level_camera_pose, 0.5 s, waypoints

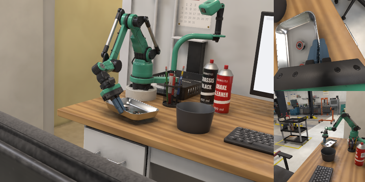R -30 416 1309, 54 76 -35, -75 25 -61, 3. Camera 460, 2 25 97, 100 -6 0
R492604577554576465425525439003

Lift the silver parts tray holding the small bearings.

R505584567558576470431526433000
